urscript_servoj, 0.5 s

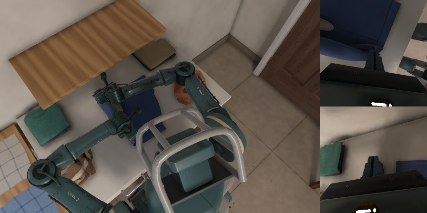R joints 83 23 -90 92 40 -69 80, 612 -37 896, 72 9 -69, 3 -100 -9, 5. L joints 95 19 -98 113 -88 73 0, 347 -19 871, -1 -15 -99, -100 7 0, 3. Torso joints 317. Base. Camera 7 129 1891, 31 -30 -90, -68 -73 1
servoj([1.4448, 0.3932, -1.5694, 1.6108, 0.6951, -1.2060, 1.3918]) # right
rq_move(243) # right
servoj([1.6646, 0.3297, -1.7143, 1.9774, -1.5387, 1.2813, 0.0032]) # left
rq_move(248) # left
set_torso([0.317])
set_base([0.000, 0.000, 0.0000])

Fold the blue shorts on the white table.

servoj([1.4380, 0.4358, -1.5596, 1.6459, 0.6943, -1.2025, 1.3972]) # right
rq_move(240) # right
servoj([1.6695, 0.2868, -1.7146, 1.9521, -1.5360, 1.2957, 0.0119]) # left
rq_move(255) # left
